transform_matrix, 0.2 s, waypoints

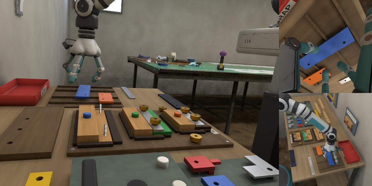R 681 -247 50, 0 0 -100, -100 4 0, 59, tips 0 -37 139, 113 -37 129, 22 31 139, -22 30 139, -113 -37 129. Base. Camera 672 543 195, -24 -94 -23, -97 23 8
matrix: -0.039 -0.999 0.005 0.681 -0.999 0.039 0.003 -0.247 -0.003 -0.005 -1.000 0.050; gripper: 0.059; thumb: 0.000 -0.037 0.139; index: 0.113 -0.037 0.129; middle: 0.022 0.031 0.139; ring: -0.022 0.030 0.139; little: -0.113 -0.037 0.129
base: 0.000 0.000 0.000

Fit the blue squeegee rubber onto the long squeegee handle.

matrix: -0.039 -0.999 0.005 0.682 -0.999 0.039 0.003 -0.247 -0.003 -0.005 -1.000 0.037; thumb: 0.000 -0.037 0.140; index: 0.112 -0.037 0.129; middle: 0.022 0.030 0.139; little: -0.114 -0.036 0.128
